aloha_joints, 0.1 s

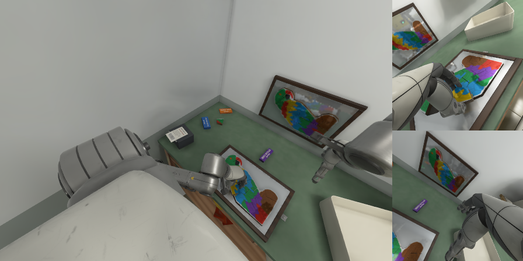R joints 79 41 -64 113 -127 93 -97, 561 -24 305, 0 0 -100, 100 0 0, 104, tips 9 -10 133, 25 112 135, 7 113 135, -11 113 131. L joints 0 40 -48 135 6 -70 45, 405 144 59, -4 -12 -99, -94 34 0, 38, tips 14 -23 134, 25 -76 135, 7 -77 135, -11 -46 60. Torso joints 821. Base. Head 50 47. Camera 106 62 719, 44 52 -73, 77 -64 0
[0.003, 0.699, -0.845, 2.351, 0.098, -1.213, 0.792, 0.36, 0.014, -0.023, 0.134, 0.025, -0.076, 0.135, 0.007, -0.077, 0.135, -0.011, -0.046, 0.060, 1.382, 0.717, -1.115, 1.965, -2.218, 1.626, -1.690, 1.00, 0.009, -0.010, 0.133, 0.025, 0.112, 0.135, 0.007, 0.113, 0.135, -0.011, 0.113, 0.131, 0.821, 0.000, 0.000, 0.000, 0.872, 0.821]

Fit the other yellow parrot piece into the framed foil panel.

[0.005, 0.697, -0.847, 2.351, 0.096, -1.218, 0.792, 0.22, 0.014, -0.032, 0.133, 0.026, -0.073, 0.135, 0.007, -0.073, 0.134, -0.011, -0.045, 0.061, 1.380, 0.720, -1.114, 1.968, -2.218, 1.625, -1.689, 1.00, 0.009, -0.010, 0.133, 0.025, 0.112, 0.135, 0.007, 0.113, 0.135, -0.011, 0.113, 0.131, 0.821, 0.000, 0.000, 0.050, 0.871, 0.821]
